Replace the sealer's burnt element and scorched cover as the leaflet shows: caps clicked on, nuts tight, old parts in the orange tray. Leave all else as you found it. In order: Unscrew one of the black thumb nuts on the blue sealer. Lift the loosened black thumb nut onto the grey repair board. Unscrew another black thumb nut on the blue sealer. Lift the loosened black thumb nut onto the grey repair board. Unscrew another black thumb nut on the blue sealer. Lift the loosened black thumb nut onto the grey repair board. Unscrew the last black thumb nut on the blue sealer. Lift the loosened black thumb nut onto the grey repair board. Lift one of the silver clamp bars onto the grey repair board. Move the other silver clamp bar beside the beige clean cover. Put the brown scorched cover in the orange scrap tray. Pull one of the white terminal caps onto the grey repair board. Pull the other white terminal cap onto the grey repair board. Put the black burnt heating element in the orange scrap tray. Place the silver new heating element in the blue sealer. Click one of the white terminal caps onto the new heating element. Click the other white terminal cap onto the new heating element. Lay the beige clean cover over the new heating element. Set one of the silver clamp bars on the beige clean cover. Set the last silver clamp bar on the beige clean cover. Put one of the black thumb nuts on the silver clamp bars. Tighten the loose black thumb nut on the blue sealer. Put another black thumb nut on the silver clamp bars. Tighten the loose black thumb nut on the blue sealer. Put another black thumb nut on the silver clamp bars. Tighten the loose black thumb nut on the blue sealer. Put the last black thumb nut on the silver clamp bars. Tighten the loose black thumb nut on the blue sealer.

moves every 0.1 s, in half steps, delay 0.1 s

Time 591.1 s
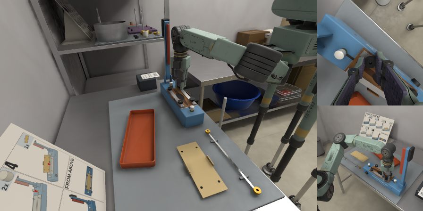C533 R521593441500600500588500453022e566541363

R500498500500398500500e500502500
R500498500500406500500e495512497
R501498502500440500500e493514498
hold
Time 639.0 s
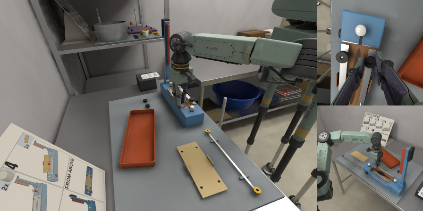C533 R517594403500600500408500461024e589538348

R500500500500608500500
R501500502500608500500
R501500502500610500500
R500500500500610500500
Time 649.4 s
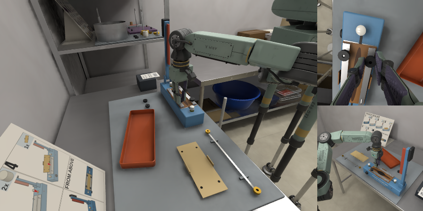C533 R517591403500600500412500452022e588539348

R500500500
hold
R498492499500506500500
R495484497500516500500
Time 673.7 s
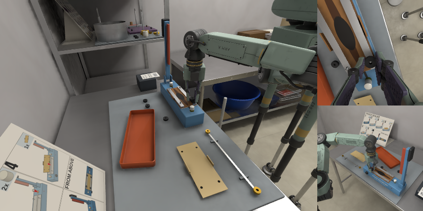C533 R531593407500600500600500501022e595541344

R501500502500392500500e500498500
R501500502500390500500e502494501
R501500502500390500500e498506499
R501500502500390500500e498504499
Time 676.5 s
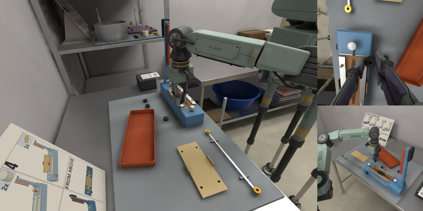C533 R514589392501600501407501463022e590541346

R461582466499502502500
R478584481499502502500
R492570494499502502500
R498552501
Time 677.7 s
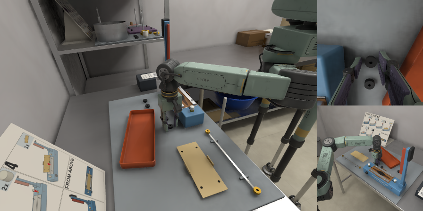C533 R504613384500600500406500466036e586553345

R500478500
R501452502500502500492
R505424509e502472508
R510408520500502500500
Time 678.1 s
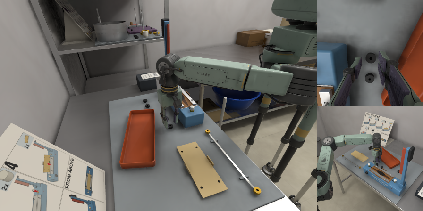C533 R505603385500600500406500466030e586549346

R517414537500502500500
R524432555500504500500
R532462574
R536488581
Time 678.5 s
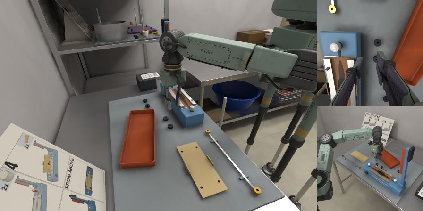C533 R509589394499600500405499468028e586542348

R532500574501502498500
R524508553
R513514532
R506518515
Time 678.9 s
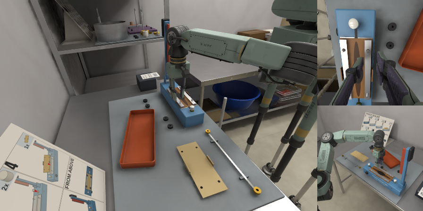C533 R515590408500600500405500469028e584539351

R501514504500500500500
hold
hold
hold
R500516500
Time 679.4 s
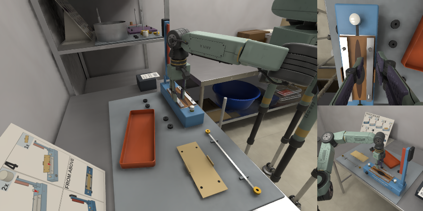C533 R515592409500600500405500469028e584540351

R500528500500502500500
R500522500
R500508500
hold
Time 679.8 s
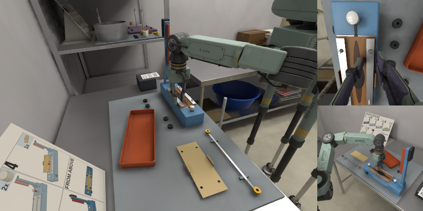C533 R515595409500600500405500470028e584541350

R500500500500500500472
hold
hold
hold
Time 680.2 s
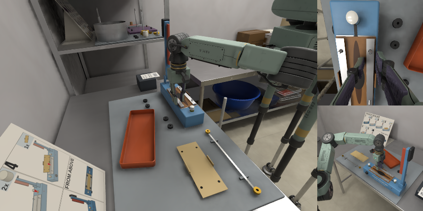C533 R515596409500600500405500470021e583541350

hold
hold
hold
hold
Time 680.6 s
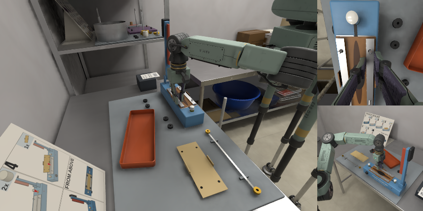C533 R515596409500600500404500470016e583541350

hold
hold
R500484500
R500468500e501494502
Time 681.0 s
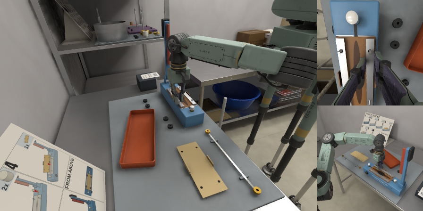C533 R515596409500600500404500470016e583541350

R500462500
R500468500
R500480500
hold
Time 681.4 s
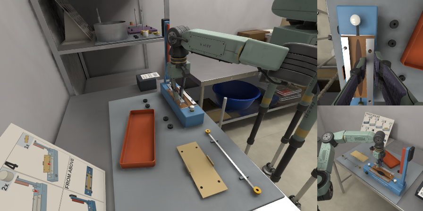C533 R515589409500600500405500470016e584539351

hold
hold
R489494505
R474488510
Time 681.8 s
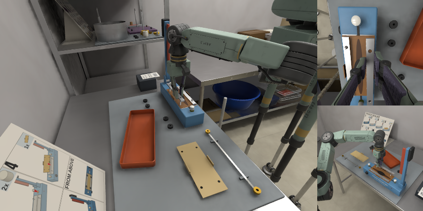C533 R515588409500600500405500470016e584539351

R449490519
R431498526501500502500
R427520529
R434542525
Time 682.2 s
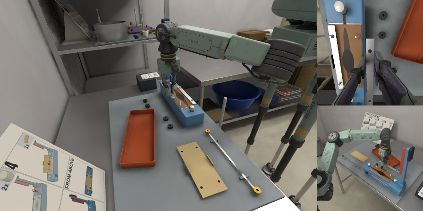C533 R502588414501600500405501470016e572539359

R449570519
R468588511
R485586506
R495574504e491542490
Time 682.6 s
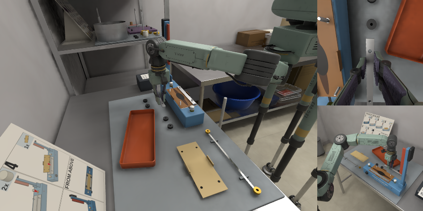C533 R494602417500600500405500470016e566544362

R500552500
R501536498
R502518499
R501508502500502500513
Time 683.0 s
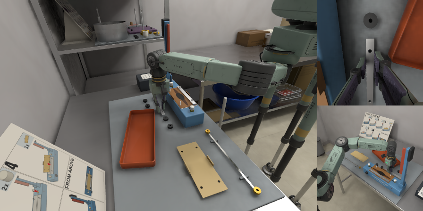C533 R494612417500600500405500470016e565551360

hold
hold
hold
hold
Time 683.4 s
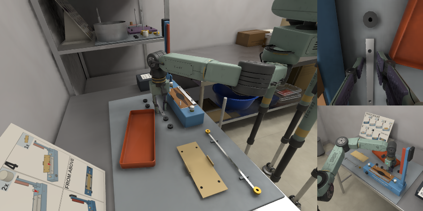C533 R494613417500600500404500471029e564551360

hold
R500476500
R500450500
R500420500
R503406497
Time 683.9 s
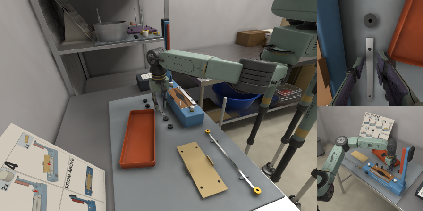C533 R494608417500600500404500471029e565549361

R514412498
R532430497500498500500
R565462494
R595482489
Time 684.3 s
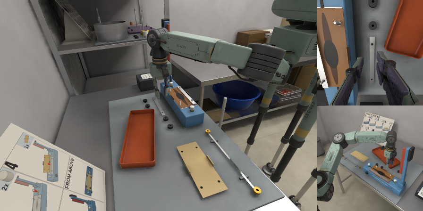C533 R497590416499600500404499471029e569540362

R609496489e573494450
R609502489
R593506492
R571510494
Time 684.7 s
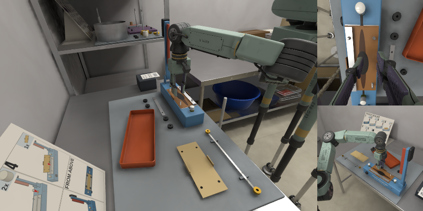C533 R519588414499600500405499470029e584537352

R543518496
R518524499
R504516499
R500506500
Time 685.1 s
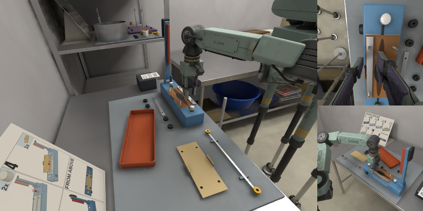C533 R529591413499600500405499470029e591538348

hold
hold
R502514499
R501526498
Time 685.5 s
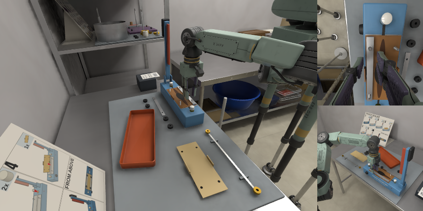C533 R529592413500600500405500470029e591538348

R499522498
hold
hold
R500500500500500500472
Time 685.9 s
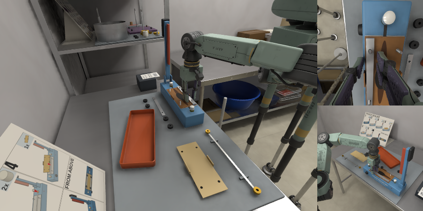C533 R529596413500600500405500470029e591540347

hold
hold
hold
hold
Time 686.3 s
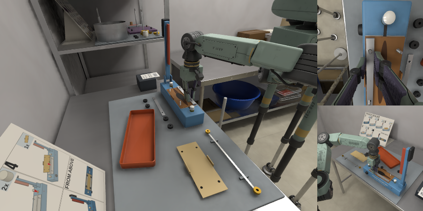C533 R529596413500600500405500470016e591540347

hold
hold
hold
hold
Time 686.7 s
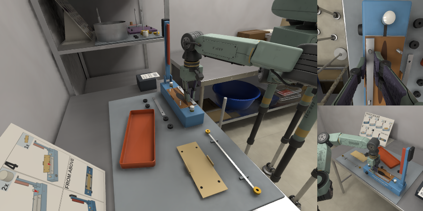C533 R529596413500600500405500470016e591540347

hold
R500484500
R500468500
R500462500e501492504
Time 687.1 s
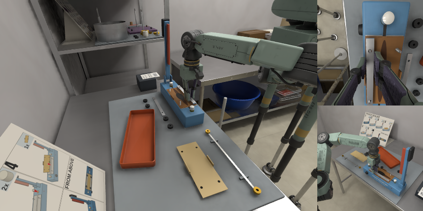C533 R529593413500600500404500470016e591539347

R500468500
R500480500
hold
hold
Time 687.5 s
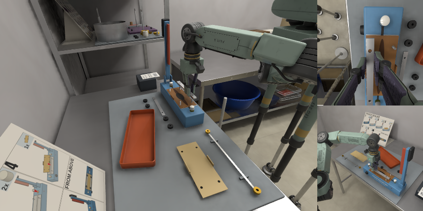C533 R529588413500600500405500470016e591537348

hold
R496486485
R491474463
R481474428502500499500
R473482400
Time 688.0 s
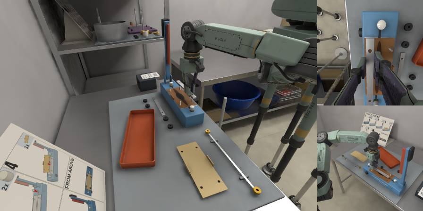C533 R528585409500600500405500470016e593537347

R469488380
R469492378e524522481
R467494372e516522485
R465498373e509518489
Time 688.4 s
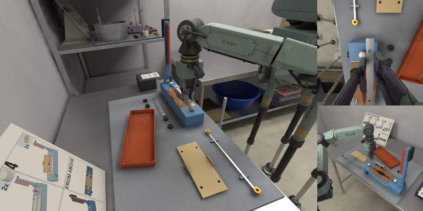C533 R521582383500600502404501470016e600542342

R465502373e504516493
R468506374e494516495
R466512375
R466518377
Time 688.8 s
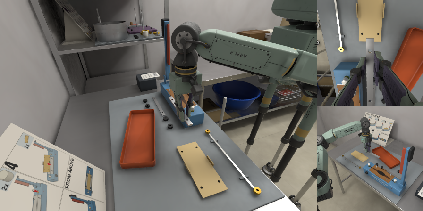C533 R515582359501600502405501470016e600545341

R467532380
R468548384
R472570402
R478588423496502501500
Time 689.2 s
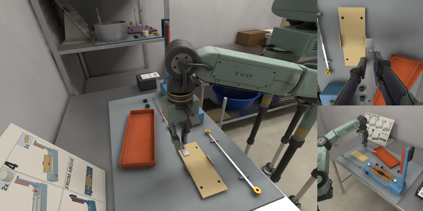C533 R508589333501600502405501470016e595550341

R485590454
R492582479
R496564495
R500544500
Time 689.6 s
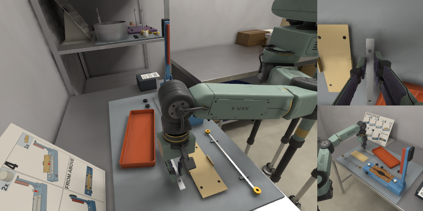C533 R505607321501600500404501471016e592559340

R499520502
R498508501500500500513
hold
R500502500
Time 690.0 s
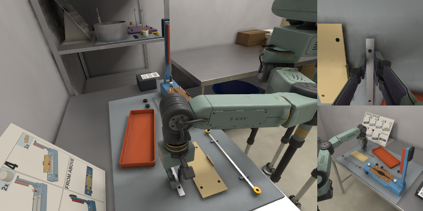C533 R505613321500600500404500471017e593562339

hold
hold
hold
R499476502500500500490
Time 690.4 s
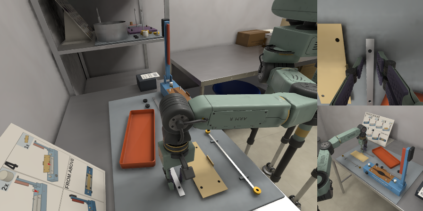C533 R505613321500600500404500471029e593562339

R500446508
R501414527
R502402549
R503408580
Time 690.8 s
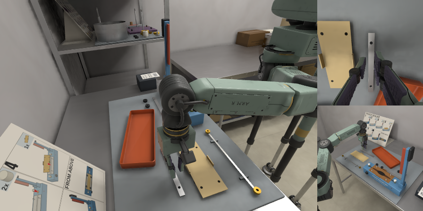C533 R505597327500600500404500471019e593554341

R503426603
R505448617e502476508
R506464627
R506480634
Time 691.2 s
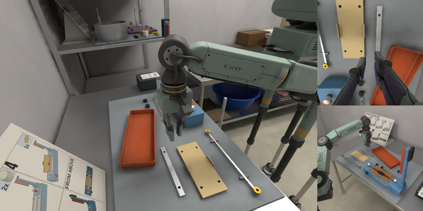C533 R506585348500600499404500471019e593548343

R506488634
R505496632
R504500634
R506504634
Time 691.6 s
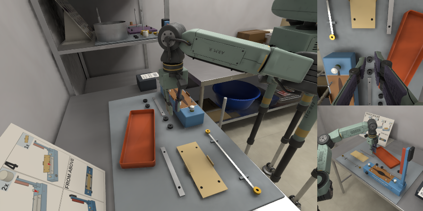C533 R507583376500600499404500471019e590544345

R506506636e456492527
R504508628e453494530
R505510624e451492533
R504514605e457494531
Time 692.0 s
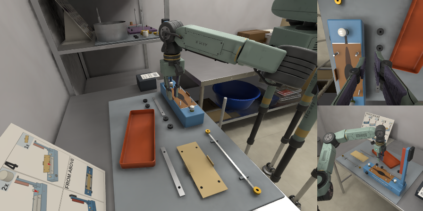C533 R508584404500600499404500471019e581541351

R503520582
R503528545
R501528518
R499520504
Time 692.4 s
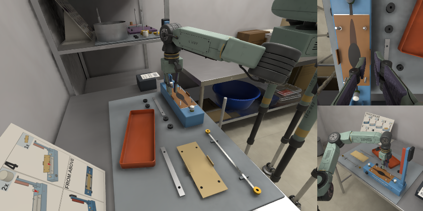C533 R509589419500600499404500471019e574540357

hold
hold
hold
hold
R500518500
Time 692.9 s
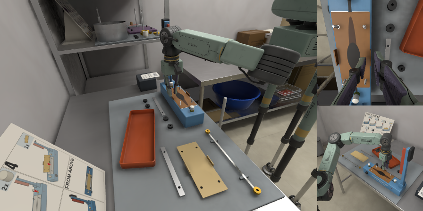C533 R509591419500600500404500471019e573541357

R500534500
R499530498500498500500
hold
hold
